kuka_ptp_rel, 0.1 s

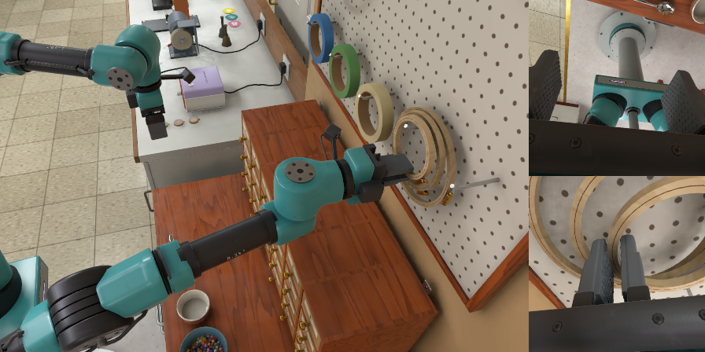R joints -8 53 41 -112 14 2, 968 -214 572, 100 -9 0, 0 0 100, 11. L joints -21 20 82 -19 85 24, 581 209 453, 0 0 -100, 0 -100 0, 94. Camera 580 -591 1072, 23 64 -73, 94 -33 1

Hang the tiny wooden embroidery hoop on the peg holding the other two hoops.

R: PTP_REL {A1 0.01, A2 -0.02, A3 0.02, A4 -0.05, A5 -0.01, A6 0.03}
R: GRIP(27.1)
